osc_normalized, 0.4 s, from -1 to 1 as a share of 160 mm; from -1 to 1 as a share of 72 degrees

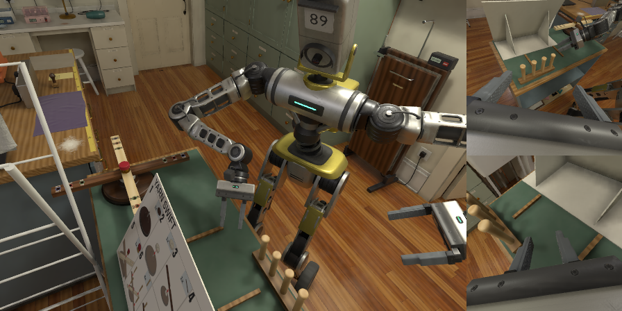R 450 -9 106, 66 39 -64, 51 -86 0, 41. L 352 365 285, 41 -77 -49, -90 -43 -7, 110. Base. Camera 873 288 783, -63 -45 -63, -62 79 5

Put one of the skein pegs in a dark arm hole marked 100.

[-0.143, 0.354, 0.008, 0.048, -0.061, 0.201, 0.25, 0.000, 0.000, 0.000, 0.000, 0.000, 0.000, -1.00, 0.000, 0.000, 0.000]
